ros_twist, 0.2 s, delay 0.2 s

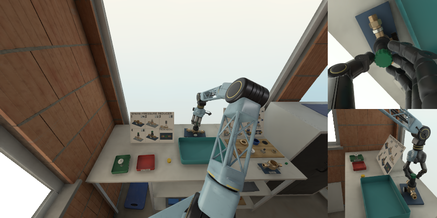R 677 -432 159, 0 0 -100, -56 83 0, 35, tips 0 -28 176, 30 19 177, 0 30 179, -30 20 176. Camera 23 171 858, 78 -30 -55, -36 -93 0

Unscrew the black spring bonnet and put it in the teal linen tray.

twist: {linear: {x: -0.003, y: 0.000, z: 0.006}, angular: {x: -0.01, y: 0.01, z: 0.65}}
gripper: {position: 0.021}
thumb: {thumb_x: 0.000, thumb_y: -0.049, thumb_z: 0.015}
index: {index_x: 0.000, index_y: 0.000, index_z: 0.000}
middle: {middle_x: 0.000, middle_y: 0.055, middle_z: 0.015}
ring: {ring_x: 0.000, ring_y: 0.000, ring_z: 0.000}
